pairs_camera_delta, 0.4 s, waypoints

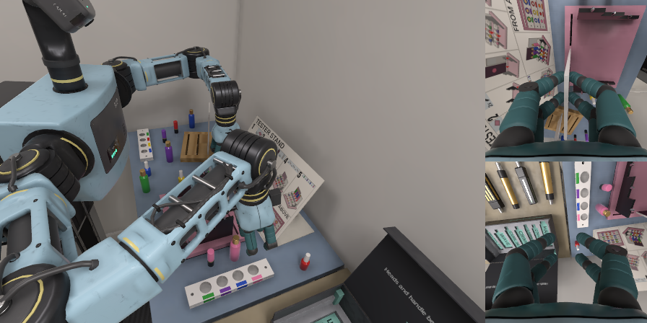R 25 157 544, 7 76 65, -29 -61 74, 29, tips 19 -23 131, 19 23 131, -19 23 131, -19 -23 131. L -50 -12 849, -1 77 64, -92 24 -30, 0, tips 19 9 130, 19 -7 131, -19 -7 131, -19 9 131. Base. Camera 767, 7 -79 -61

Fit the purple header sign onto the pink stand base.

R: position x=+0 y=+0 z=+0 grip=-1 thumb thumb_x=+0 thumb_y=+0 thumb_z=+0 index index_x=+0 index_y=+0 index_z=+0 middle middle_x=+0 middle_y=+0 middle_z=+0 ring ring_x=+0 ring_y=+0 ring_z=+0 | L: position x=+1 y=+0 z=+0 rotation rx=+0.1 ry=+0.0 rz=+0.0 grip=+8 thumb thumb_x=+0 thumb_y=+4 thumb_z=+0 index index_x=+0 index_y=-4 index_z=+0 middle middle_x=+0 middle_y=-5 middle_z=+0 ring ring_x=+0 ring_y=+4 ring_z=+0 | base forward=+0 left=+0 turn_left=+0.0
